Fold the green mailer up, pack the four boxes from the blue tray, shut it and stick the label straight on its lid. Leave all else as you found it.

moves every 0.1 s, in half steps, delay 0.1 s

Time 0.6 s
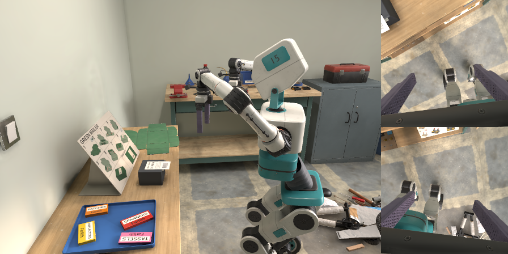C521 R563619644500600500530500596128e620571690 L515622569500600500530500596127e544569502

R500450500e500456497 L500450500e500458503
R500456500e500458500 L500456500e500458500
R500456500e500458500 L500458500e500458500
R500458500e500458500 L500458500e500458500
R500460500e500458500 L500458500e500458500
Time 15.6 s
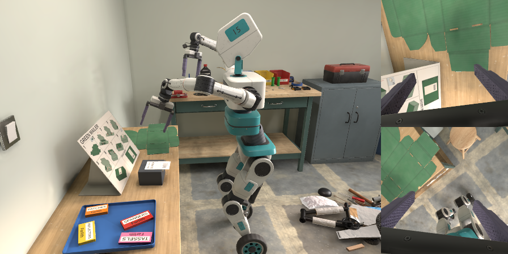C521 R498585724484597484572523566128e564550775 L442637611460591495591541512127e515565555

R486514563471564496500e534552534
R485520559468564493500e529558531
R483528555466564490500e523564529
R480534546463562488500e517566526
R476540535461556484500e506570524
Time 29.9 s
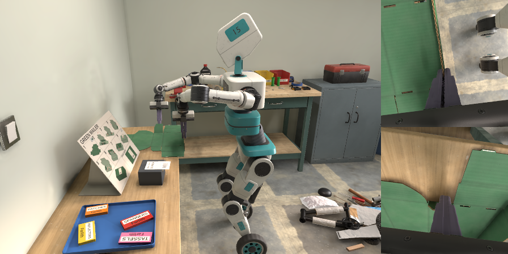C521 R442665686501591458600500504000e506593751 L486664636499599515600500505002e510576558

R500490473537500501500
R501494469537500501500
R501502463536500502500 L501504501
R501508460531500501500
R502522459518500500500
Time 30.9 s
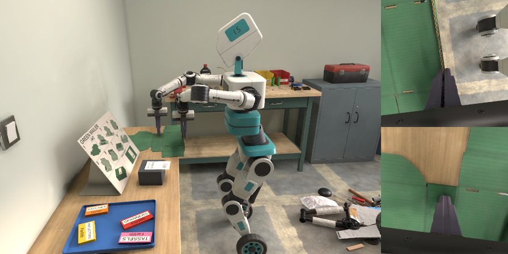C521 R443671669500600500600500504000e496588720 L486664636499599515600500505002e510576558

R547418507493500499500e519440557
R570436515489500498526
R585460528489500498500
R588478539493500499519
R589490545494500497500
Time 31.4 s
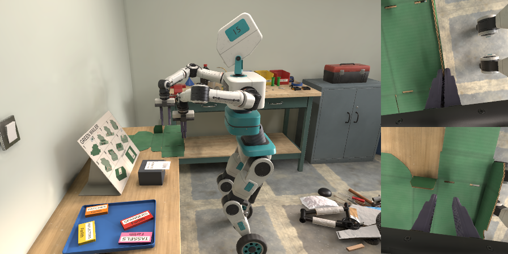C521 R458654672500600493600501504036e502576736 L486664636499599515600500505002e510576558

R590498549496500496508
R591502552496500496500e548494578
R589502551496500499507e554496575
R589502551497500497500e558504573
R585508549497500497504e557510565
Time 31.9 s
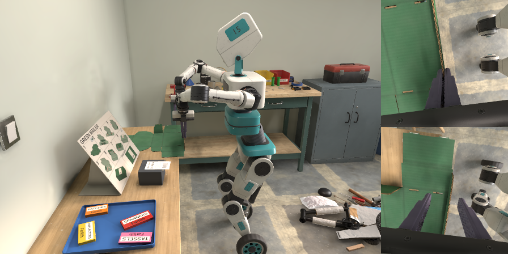C521 R482653685499599488600501504058e515573759 L486664636499599515600500505002e510576558

R567530539497500497500
R544554523
R507558504
R474550493
R450530487
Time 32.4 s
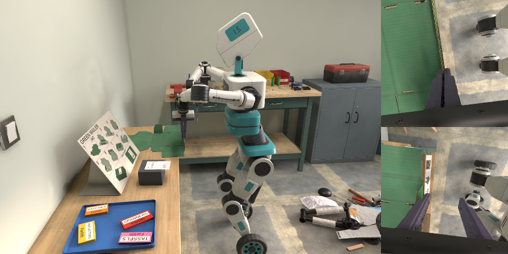C521 R497662692500599486600501504062e523578770 L486664636499599515600501505002e510576558

R438510485
R442500469
R451500453499500501500
R474500439e460492445
R497500435499500501489e466488448
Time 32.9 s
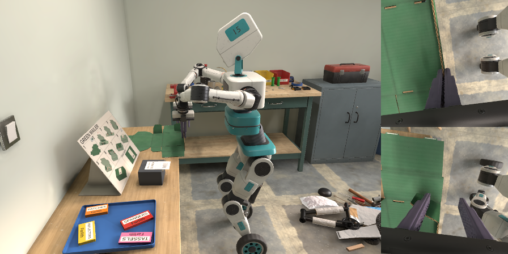C521 R483666685501599486600499504062e513580760 L486664636498599515600501506002e510576558

R514498443
R519498455499500501460
R510500471499500501460
R498500485500500500460
R495500493500500500480
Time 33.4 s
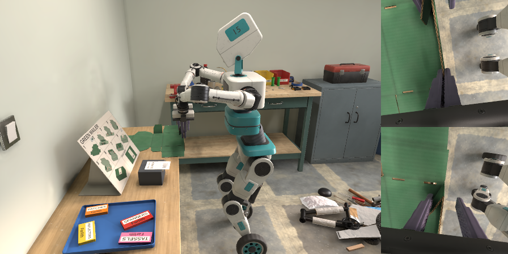C521 R484666672500599486600500504039e507578750 L486664636498599515600501506002e510576558

hold
hold
R499502501499500499480
hold
hold
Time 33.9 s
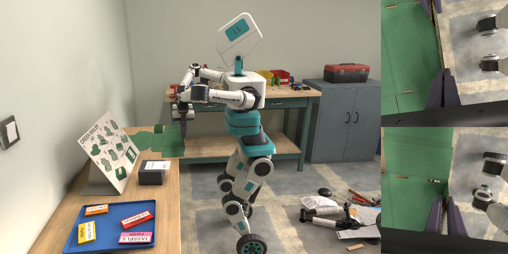C521 R483666671500599486600500503009e506578749 L486664636499599515600500505002e510576558

hold
R503500500501498499510
hold
hold
hold
R501500501
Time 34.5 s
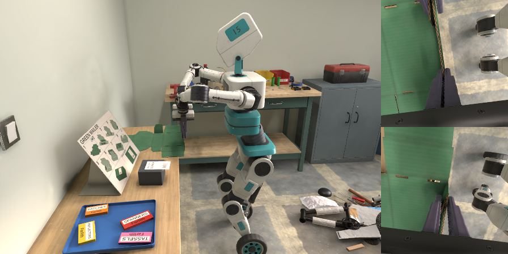C521 R484666671500599486600501504018e506578749 L486664636499599515600500505002e510576558

hold
R498500496497500500500
R501498472486500498500
R503496446474500499500
R505494435469500499500
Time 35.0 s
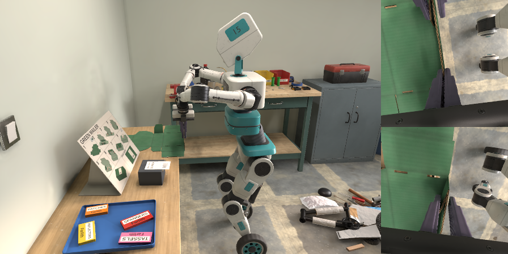C521 R484666667501598479600500504018e506579749 L486664636499599515600500505002e510576558

R505492437469500499500
R502494462480500498500
R501500487
hold
R500500500500500500482
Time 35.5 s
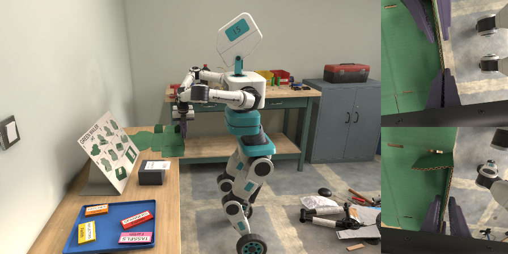C521 R485665656502593463600500504018e506585751 L486664636499599514600500505002e510576558

hold
hold
hold
hold
hold
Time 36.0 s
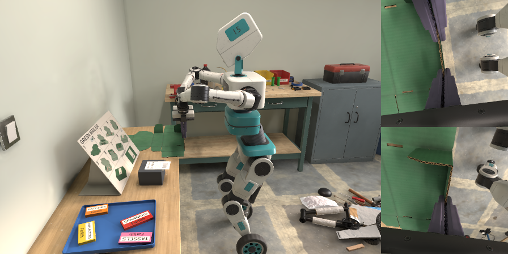C521 R485664656502593462600500504003e506585751 L486664636499599514600500505002e510576558

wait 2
L500504500500500500540
L500504500500500500540
L500504500500500500540
L500504500499500499540
L500504500499500499540
L499500501500500500527
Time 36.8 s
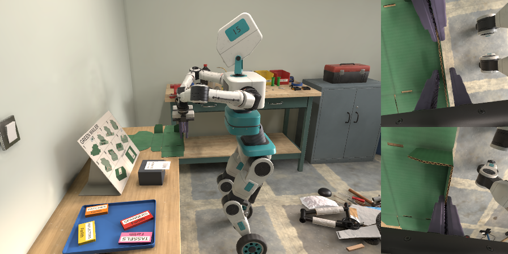C521 R485664656501593462600500504002e506585751 L486665636499599514600500505034e510576559

R500502500
L500500500
hold
hold
L504478490500500500512
L511438470e529466464
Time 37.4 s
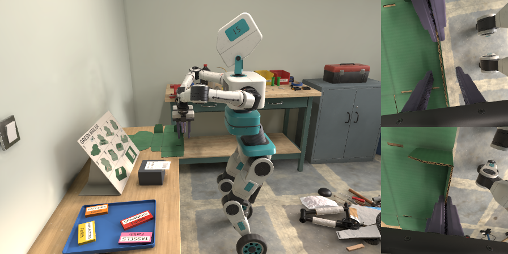C521 R485664656501593462600500504002e506584751 L486665636499599514600500505050e509576559

L528432448e545462444
L551462428e557482425
L562496419e562502419
L561520423e560516427
L543542447e538524451
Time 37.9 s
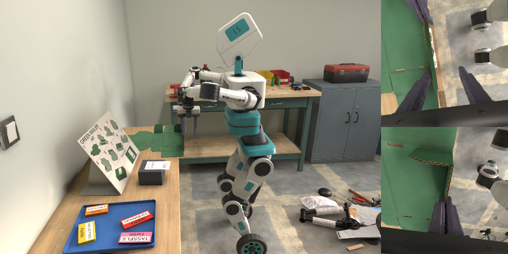C521 R485664656501593462600500504002e506584751 L496654621498599514600501505062e522571542

L514566478e502530486
L480562498e479526508
L446532503e473514521
L431508514e469502531
L432500530
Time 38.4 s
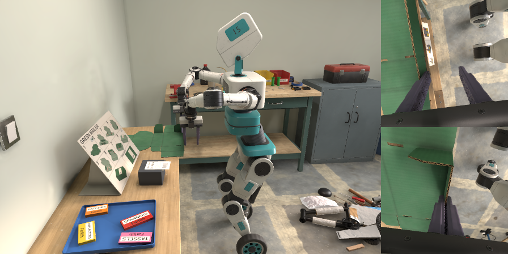C521 R485664656501593462600500504002e506584751 L496666614499599514600500505062e523577539

L449500548
L468498563
L491498567501500501492
L512500562
L514500545501500501460
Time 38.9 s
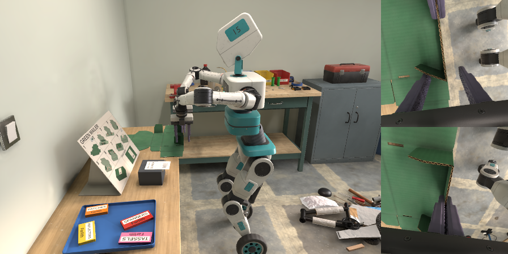C521 R484664656501593462600501503002e507584751 L485666628500599514600499505062e513578552

L501500525501500501461e491492519
L493500510
hold
hold
L500500500500500500480
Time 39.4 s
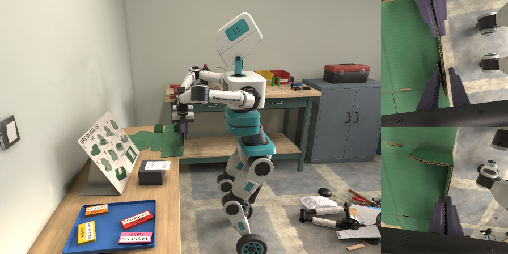C521 R485664656501593462600500504002e507584751 L486666634499599514600500505020e510577557

hold
hold
hold
L504500501500502497528
hold
hold
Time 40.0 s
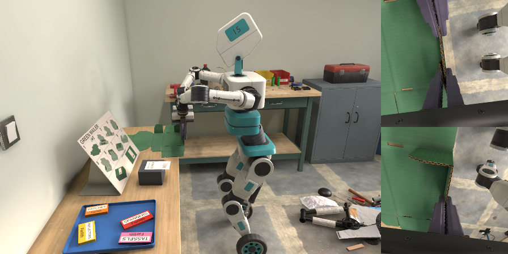C521 R485664656502593463600500504002e506585751 L485666634499599514600501505008e510577557

hold
L503500500
L499500499500500500500
L499494499
L500456497
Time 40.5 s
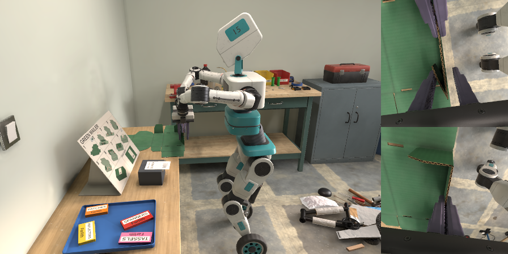C521 R485664656502593463600500504002e507585751 L486666634499599514600500505036e510577557

L495420490500500500489
L474432466506500500500
L449466440511500499478
L432492426514500499500e532522443
R499504501500500503500 L428502424516500501495e529530450
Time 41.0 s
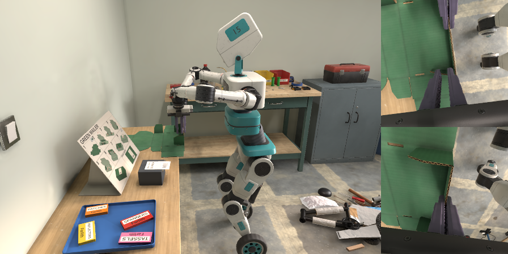C521 R485664656501593463600500504002e506584751 L478652625499598520600500505014e515574549

R503510503499500516500 L427510429520500502500e525538458
R506518503499500528500e508486510 L426516433523500502500e519544466
R510522501499500534500 L424520437527500503500e516546474
R510520501497500530500 L422526440531500504491
R508516500499500516500 L425534446533500503500
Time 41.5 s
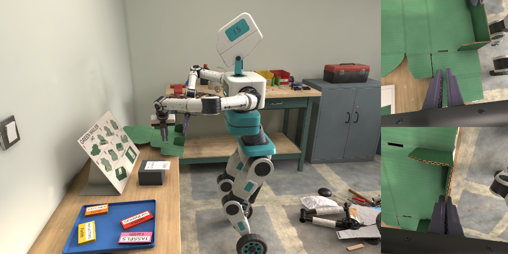C521 R486667656479590461597524503002e508582753 L458656607498591541600500505000e521585539

L435542455530500503500
L459560477524500503500
L483572498519500503500
R501506501 L494548522e493528510
L496516534e491502510
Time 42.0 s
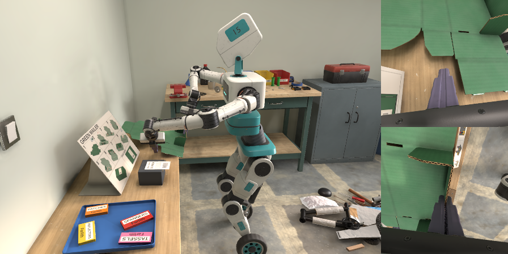C521 R486668656475589461596529503002e508583754 L446671600498579562600499504000e519601541

L498500541e492494509
R501506501501500496500 L499502540
R496502502502500483500 L496494531
R493494502504500469500e495482488 L497490521497500500500
R489490501504500463500 L498480523487500499500
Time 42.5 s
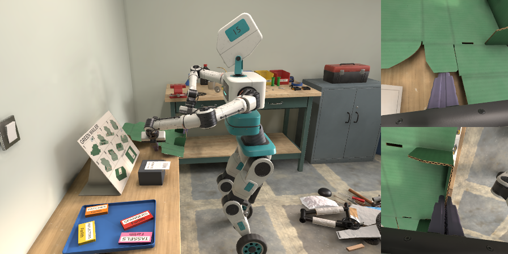C521 R486667656483591461598520504002e508582753 L446670609497579561600500505000e517601543

R489488498503500467500 L499474528476500497500
R493494499502500480500 L500474530467500497500
L499478526464500498500
L498480523464500498500
L499484526464500498500e471452562
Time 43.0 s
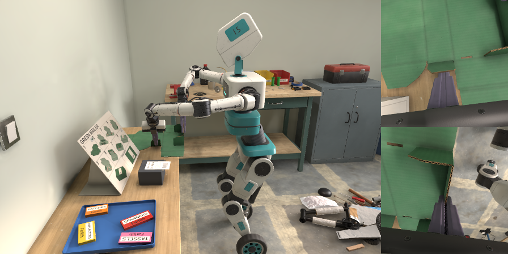C521 R485664656501593462600500504002e507582751 L445664616498592539600500505000e511591551

L499490528463500499500e467456575
R500502500 L497496533462500498500e471466587
L498502536464500498500
L498508538470500497500
L498520541482500500500
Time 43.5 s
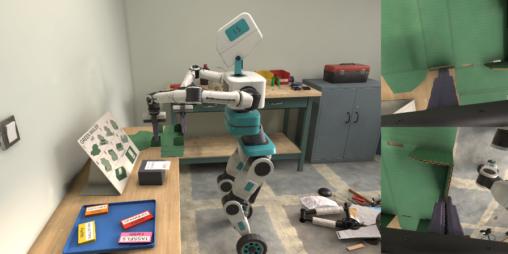C521 R485664656501593462600500504002e507582751 L445663625500600505600500505000e503581572

L498534544
L496544534
L498544523
L499526510
hold
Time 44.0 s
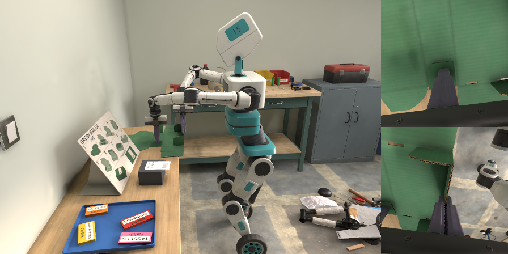C521 R485664656501593462600501504002e507582751 L445671633500600500600500505000e500587586

hold
L497466503500502500513e503474503
L496424502500502500536
L494412492500502500500
L496434478501502499540
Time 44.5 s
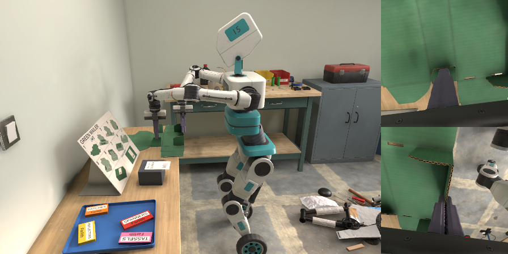C521 R485664656501593462600500504002e507582751 L444661633499600500600501504000e501582586

L495464463501500499540
L495490455500500500540
L496516459500500497540
L499538472500500494527e498516493
L502560483498500493500
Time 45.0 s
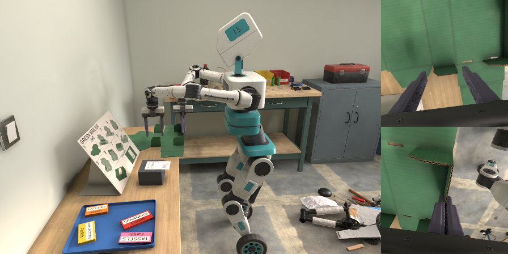C521 R485664656501593462600501504002e507582751 L443656623501600501600499504084e502579579

L507566495501500493500
L520544496500500494500
L532512497500500497500
L537490498501500496500
L535484500501500493500
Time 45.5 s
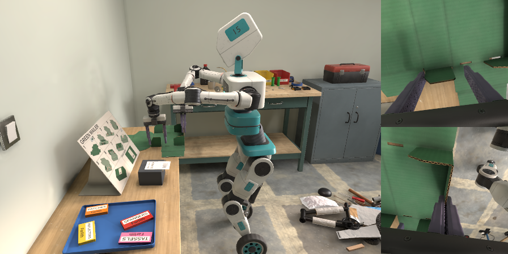C521 R485664656502593462600500506002e507582751 L448666622505600501600494504084e502584577

L535480500501500490500e504484490
L537476501499500489500e505480494
L540474504501500487500
L539476505501502487500
L544482505501502487500
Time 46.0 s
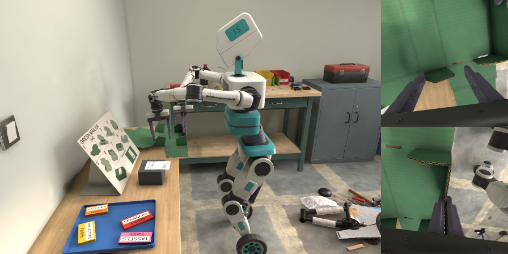C521 R487664656505593463600498508003e506583750 L455659621510599501599490504085e504579573

R484502499 L547488507
L547496507500500494500
L547504507500500500496
L547514507500500503500e513484477
L544518508500502503500
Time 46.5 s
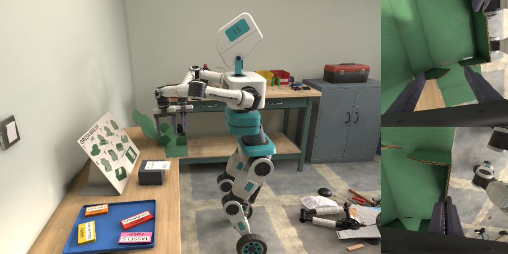C521 R487664656505593463600498508003e506583750 L464655623507600501600493504083e507574567

L543520506500502500496
L537520504500500497500
L523522502500500500500
L506520503500500506500
L496518502500500503500
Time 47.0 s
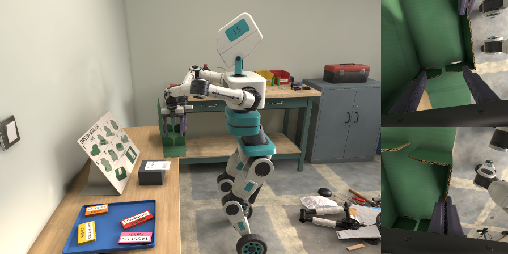C521 R486664656503593462600499507002e506583750 L472657624500600500600500504077e510570562

L489516503
L489516503
hold
hold
hold
R496504502500504500534
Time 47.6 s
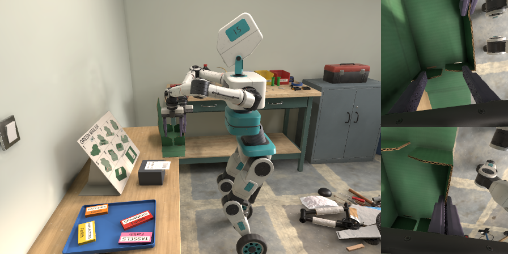C521 R485664656502593462600500505002e506582750 L471657625499600500600501504077e509571563

hold
hold
hold
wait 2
R496490504501500501500
R498454523507498501500e512464508
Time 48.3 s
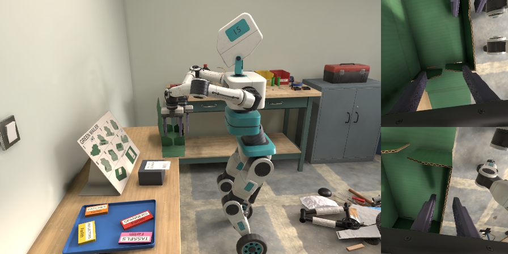C521 R485665656502593462600500504036e507582751 L471657625499600500600501504077e509571563

R502426542514494502495
R501440555512484508500
R498468562506474514490
R494486570504468517500
R494494570505466518486
